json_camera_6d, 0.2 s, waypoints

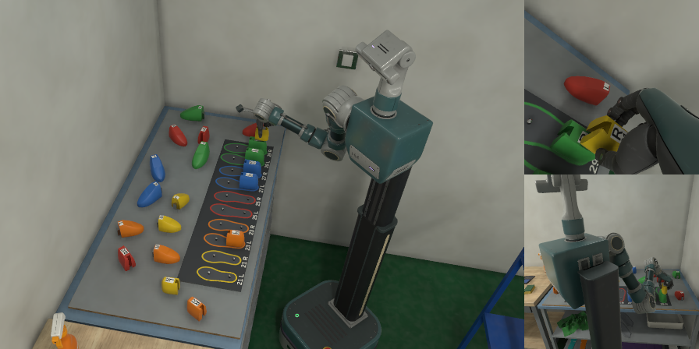R -2 -188 2240, -6 73 68, 18 -66 73, 30, tips 16 24 124, 24 69 125, 6 68 125, -10 43 56, -22 42 51. Base. Camera 1519, 7 -73 -68
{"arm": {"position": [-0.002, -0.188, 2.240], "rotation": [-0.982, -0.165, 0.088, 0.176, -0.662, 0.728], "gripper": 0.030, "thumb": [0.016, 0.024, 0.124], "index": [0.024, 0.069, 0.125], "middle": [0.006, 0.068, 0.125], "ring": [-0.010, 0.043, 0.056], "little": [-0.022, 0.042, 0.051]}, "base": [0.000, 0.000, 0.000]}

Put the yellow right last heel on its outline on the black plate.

{"arm": {"position": [-0.002, -0.188, 2.240], "rotation": [-0.982, -0.165, 0.088, 0.176, -0.663, 0.727], "gripper": 0.015, "thumb": [0.020, 0.058, 0.111], "index": [0.022, 0.050, 0.119], "middle": [0.006, 0.053, 0.119], "ring": [-0.010, 0.043, 0.056], "little": [-0.022, 0.042, 0.051]}, "base": [0.031, 0.030, 0.000]}
